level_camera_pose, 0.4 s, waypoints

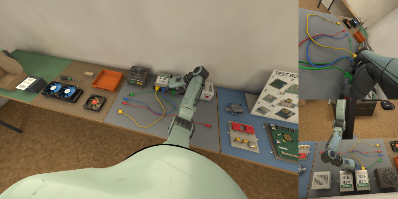R 176 704 589, 4 98 20, -97 -1 23, 8, tips 26 36 129, 25 73 131, 8 54 75, -13 52 68. Base. Head 23 54. Camera 743, 0 80 59, 100 0 0
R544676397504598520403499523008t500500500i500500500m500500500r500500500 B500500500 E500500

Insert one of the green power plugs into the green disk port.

R545676399506597522401503516000t500528484i504475484m500500501r500499500
